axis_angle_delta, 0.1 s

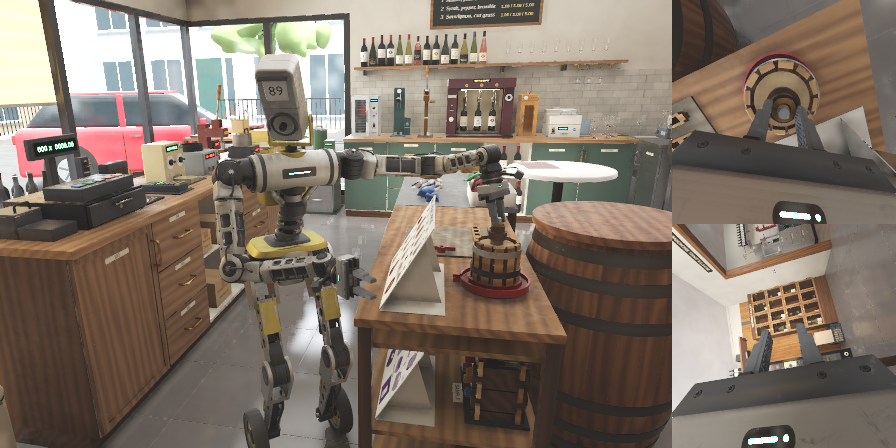R 565 11 143, 98 19 0, 0 1 -100, 35. L 466 531 229, 24 8 -97, 28 -96 -1, 33. Base. Camera 1538 -542 645, -87 41 -28, 43 90 -2

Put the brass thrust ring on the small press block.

right position: 0.0 0.0 0.0
left position: 0.0 0.0 -0.1; rotation: -0.80 0.57 -0.18 0.1; gripper: 4.8
base: 0.0 0.0 0.0
